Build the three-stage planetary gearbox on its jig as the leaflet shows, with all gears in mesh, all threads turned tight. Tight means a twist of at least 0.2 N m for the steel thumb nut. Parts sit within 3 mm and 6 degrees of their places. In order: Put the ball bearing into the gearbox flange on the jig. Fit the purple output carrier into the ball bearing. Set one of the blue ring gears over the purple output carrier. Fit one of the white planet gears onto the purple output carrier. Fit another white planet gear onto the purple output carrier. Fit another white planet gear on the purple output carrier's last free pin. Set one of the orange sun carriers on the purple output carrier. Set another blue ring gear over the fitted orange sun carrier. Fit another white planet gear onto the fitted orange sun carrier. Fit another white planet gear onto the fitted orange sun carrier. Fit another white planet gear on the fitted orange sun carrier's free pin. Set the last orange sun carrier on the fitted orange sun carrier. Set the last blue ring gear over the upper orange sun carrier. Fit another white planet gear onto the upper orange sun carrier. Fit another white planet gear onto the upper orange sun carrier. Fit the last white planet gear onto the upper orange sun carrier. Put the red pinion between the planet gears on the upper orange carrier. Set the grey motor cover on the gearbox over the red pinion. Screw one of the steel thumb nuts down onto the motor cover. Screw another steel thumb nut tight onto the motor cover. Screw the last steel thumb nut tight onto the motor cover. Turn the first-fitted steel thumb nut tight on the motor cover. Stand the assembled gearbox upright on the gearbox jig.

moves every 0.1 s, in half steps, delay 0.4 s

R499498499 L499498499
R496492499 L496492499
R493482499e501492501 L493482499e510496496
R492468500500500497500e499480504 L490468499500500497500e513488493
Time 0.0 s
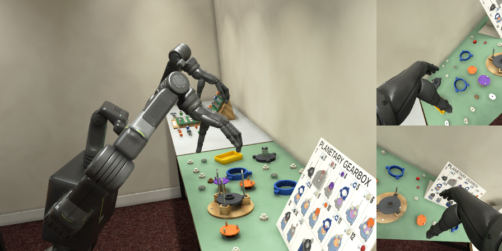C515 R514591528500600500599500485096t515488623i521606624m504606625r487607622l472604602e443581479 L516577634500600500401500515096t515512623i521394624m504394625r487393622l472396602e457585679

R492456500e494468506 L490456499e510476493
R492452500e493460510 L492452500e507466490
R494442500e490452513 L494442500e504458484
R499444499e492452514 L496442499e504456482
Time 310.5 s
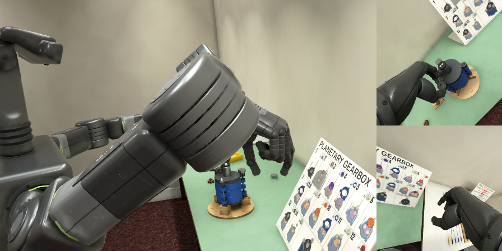C515 R532570422500600500595500468022t515522624i515572626m506544574r490540566l478539559e503524351 L512624574500600500401500517019t515472624i523438625m506438625r490458556l478458551e414577560

L497498500500454500500t500501500r500501500
L497498500500432500500t500501500i500498500m500498500
L499498499500420500500t500502500i500498500m500498500
L500498497500412500500
L500496497500408500500t501500500
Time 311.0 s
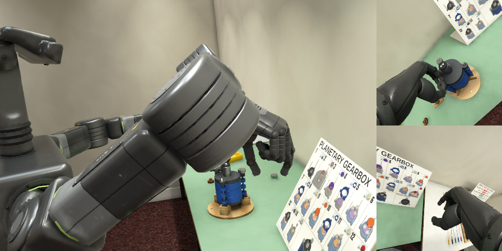C515 R532570422500600500595500468022t515522624i515572626m506544574r490540566l478539559e503524351 L512624574500600500400500510020t515473624i524438625m506437625r490457556l478458551e413576560

L500496497500402500500t500499500
L500496500500392500500t500499500i500499500m500498500r500502502l500501501
L499498499500384500500i500498500r500501506l501503503
L499498499501380501500m500498500l500501503
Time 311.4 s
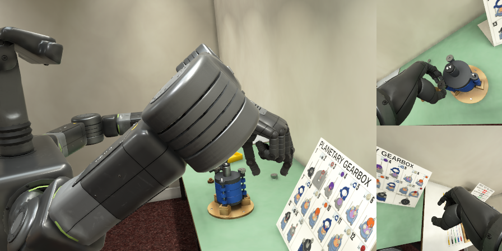C515 R532570422500600500595500468022t515522624i515572626m506544574r490540566l478539559e503524351 L512624574500600500409500459025t515475624i524434625m506435625r490458556l478458551e411573561

L500498497501378501500r500500504l500501502e609500447
L500498497501378501500r500500502l500500502
L497496497500386500500r500500502
L496500496499400501500t501499500
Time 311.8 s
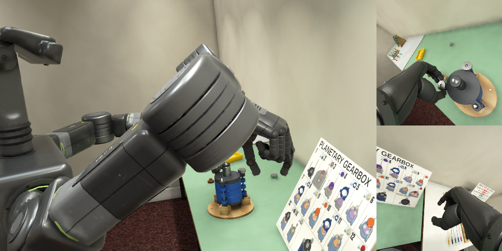C515 R532570422500600500595500468022t515522624i515572626m506544574r490540566l478539559e503524351 L512623574500600499460500408026t515474624i524433625m506433625r490460558l478459552e422573558

L497500497499418501500l501500502
L497500497499450501500
hold
L497498497t501499500
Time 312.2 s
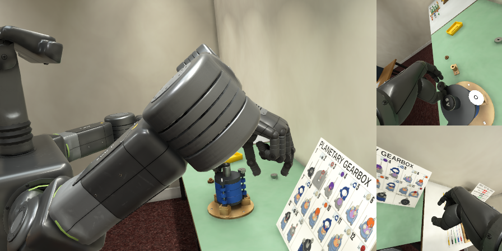C515 R533570422500600500595500468022t515522624i515572626m506544574r490540566l478539559e503524351 L512623574501600501540500408027t515475624i524432625m506432625r490459563l478460555e443573546

hold
Lt499500500
Lt499496500i500504500m500505500r500500503l500501503
L497498500500502500500
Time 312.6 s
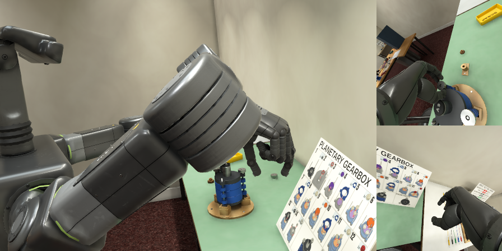C515 R533570421500600500595500468022t515522624i515572626m506544574r490540566l478539559e503524351 L512623574500600500572500430027t515474624i524432625m506432625r490459564l479460557e454574536

L497498500500506500500t500499500i500504500m500505500
L497498500500508500500t500501500i500505500m500506500
L497498500500512500500m500501500
L499498499500520500500t500499500i500501500m500501499
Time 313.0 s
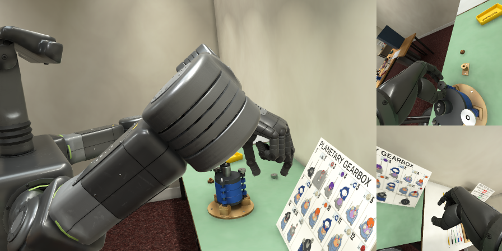C515 R532570422500600500595500468022t515522624i515572626m506544574r490540566l478539559e503524351 L512623574500600500572500430026t515474624i524433625m506433626r490459564l479460557e454574536

L499500499500536500500t500493498i499501499m500502498r500500499l500500499e464494535
L499500499500556500500t500489498i499503499m500505498r500500497l500500497
L497498500500578500500t500491498l501500497
L497498500499594499500t499492498r500500497
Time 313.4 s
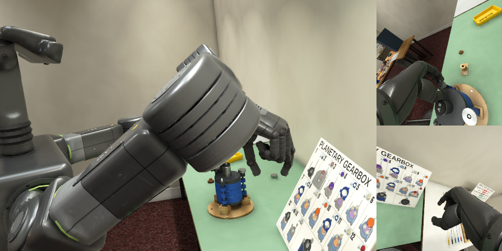C515 R532570422500600500595500468022t515522624i515572626m506544574r490540566l478539559e503524351 L512623574500600500568500426021t515474625i524438626m506438626r490459567l479461560e452574538

L497498500499602499500t499492498r500500497l501499497e409494557
L497498500500604500500t499490497i499504498m500505498
L499498499500606500500t499489497i499505498r500500497
L499498499499606499500t499488497m500506498r500500497l500500498e412500534
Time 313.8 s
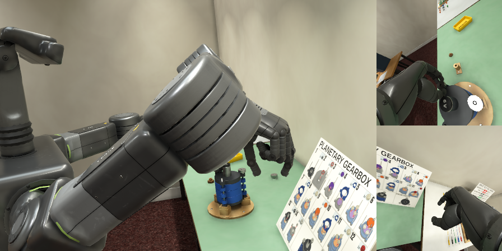C515 R533570422500600500595500468022t515522624i515572626m506544574r490540566l478539559e503524351 L512624574499600500544500410020t516472624i524437625m506438625r490459565l478461558e442573547

L499498499499606499500t499489497l500500498
L499498499499602499500r500499497l500500498
L499498499499600499500l500499498
L497496500500592497500
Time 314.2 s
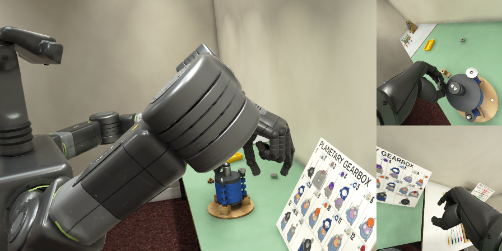C515 R532570422500600500595500468022t515522624i515572626m506544574r490540566l478539559e503524351 L512624574499600500466500406019t516472624i523437625m506438625r490459561l479460555e425573557

L499496501500586497500t498490498r499499498
L500498500499582499500
L500498500499578499500e524510492
L500496500499554499500
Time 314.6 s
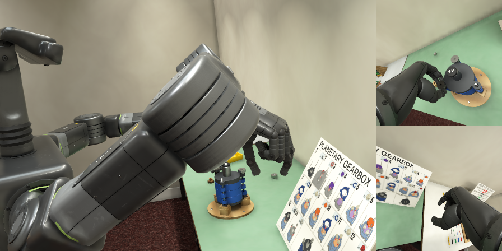C515 R532570422500600500595500468022t515522624i515572626m506544574r490540566l478539559e503525351 L512624574499600500417499445019t516471624i523437625m506438625r490459558l479460552e412574561

hold
hold
hold
L499498499500484500500t499491498i500504499m500505498r500499500l500499500
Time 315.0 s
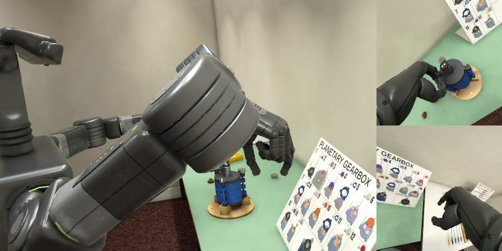C515 R532570422500600500595500468022t515522624i515572626m506544574r490540566l478539559e503524351 L512624574500600500400500507019t516472624i523437625m506438626r490458556l479459551e413576561

L499498499500466500500t499497499i500502499m500502499
L497498500500444500500t500501500i500499500m500499500r500501500l500501500
L499498501500426500500i499498500m500499500r500501500l500501500
L497498500500416500500t501502500i499498500m500499500
